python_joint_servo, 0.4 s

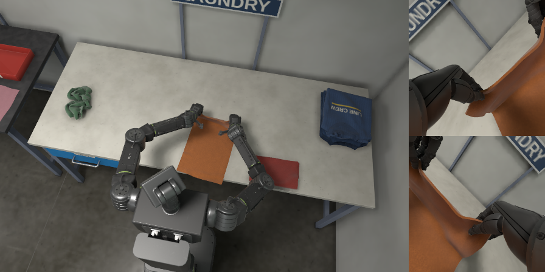R joints 49 34 -56 82 22 -47 43, 679 -177 910, 31 4 -95, 94 12 31, 0, tips 14 33 106, 19 46 107, 4 44 107, -11 38 103, -23 40 92. L joints 74 15 -93 65 27 -40 67, 702 7 917, 30 -8 -95, -92 23 -31, 0, tips 12 -32 106, 17 -42 106, 3 -41 107, -11 -38 102, -23 -40 92. Torso joints 755. Base. Camera -220 -154 2467, 45 6 -89, 18 -98 2
right.servo_j([0.862, 0.598, -0.980, 1.432, 0.387, -0.813, 0.756])
right.gripper.move(0.000)
right.move_thumb(0.014, 0.033, 0.106)
right.move_index(0.019, 0.046, 0.107)
right.move_middle(0.004, 0.044, 0.107)
right.move_ring(-0.011, 0.038, 0.103)
right.move_little(-0.023, 0.040, 0.092)
left.servo_j([1.286, 0.258, -1.623, 1.131, 0.479, -0.702, 1.170])
left.gripper.move(0.000)
left.move_thumb(0.012, -0.032, 0.106)
left.move_index(0.017, -0.042, 0.106)
left.move_middle(0.003, -0.041, 0.107)
left.move_ring(-0.011, -0.038, 0.102)
left.move_little(-0.023, -0.040, 0.092)
torso.move(0.755)
base.move(0.000, 0.000, 0.000)

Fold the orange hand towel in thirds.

right.servo_j([0.841, 0.610, -0.973, 1.463, 0.361, -0.812, 0.777])
right.gripper.move(0.001)
right.move_thumb(0.016, 0.064, 0.093)
right.move_index(0.016, 0.027, 0.099)
right.move_middle(0.004, 0.033, 0.102)
left.servo_j([1.272, 0.277, -1.619, 1.175, 0.431, -0.720, 1.204])
left.move_thumb(0.016, -0.060, 0.093)
left.move_index(0.016, -0.028, 0.100)
left.move_middle(0.004, -0.031, 0.102)
